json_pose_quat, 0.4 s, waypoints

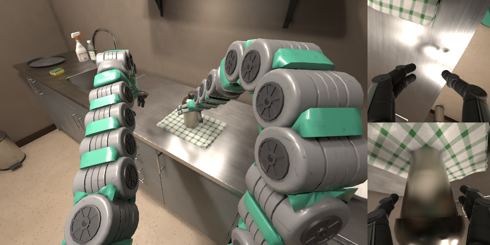R 696 -301 105, 72 -5 -70, 6 100 0, 122, tips 0 -70 145, 12 69 146, -12 69 147. L 796 -32 103, 23 -8 -97, -76 61 -23, 50, tips 0 34 146, 12 -33 147, -12 -33 147. Camera 31 -28 593, 74 -25 -63, -32 -95 0
{"right": {"position": [0.696, -0.301, 0.105], "rotation": [0.390, 0.029, 0.920, -0.013], "gripper": 0.122, "thumb": [0.000, -0.070, 0.145], "index": [0.012, 0.069, 0.146], "middle": [-0.012, 0.069, 0.147]}, "left": {"position": [0.796, -0.032, 0.103], "rotation": [0.085, -0.431, 0.894, -0.085], "gripper": 0.050, "thumb": [0.000, 0.034, 0.146], "index": [0.012, -0.033, 0.147], "middle": [-0.012, -0.033, 0.147]}}

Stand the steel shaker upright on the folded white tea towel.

{"right": {"position": [0.651, -0.299, 0.120], "gripper": 0.121}, "left": {"thumb": [0.000, 0.035, 0.145]}}
